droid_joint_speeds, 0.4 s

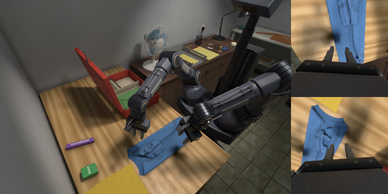R joints -19 54 -4 56 -15 74 -9, 609 -68 102, 3 3 -100, 49 -87 -2, 34. L joints -22 24 -6 105 -8 50 7, 436 84 111, 6 -22 -97, -25 -95 20, 37. Torso joints 421. Base. Camera 887 339 802, -46 -59 -66, -80 60 2

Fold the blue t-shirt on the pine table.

[0.17, -0.04, 0.17, 0.07, 0.02, -0.21, -0.51, 0.69, 0.28, 0.38, 0.17, -0.61, -0.01, 0.16, -0.80, 0.67, 0.000, 0.000, 0.000, 0.000]
